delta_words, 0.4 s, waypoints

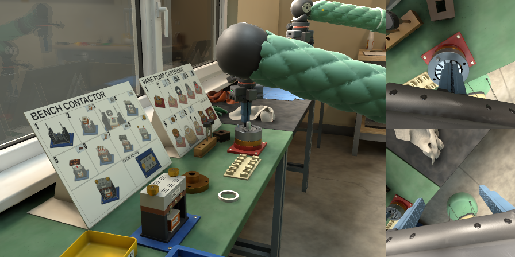R 439 194 1559, 0 100 -1, 87 0 49, 110. L 185 367 1273, 0 100 0, 93 0 37, 3. Camera 474, 0 30 95, 100 1 0

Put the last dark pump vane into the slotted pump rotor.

R right 0 tipaway 0 L down 11 near 1 ccw 1 close 3
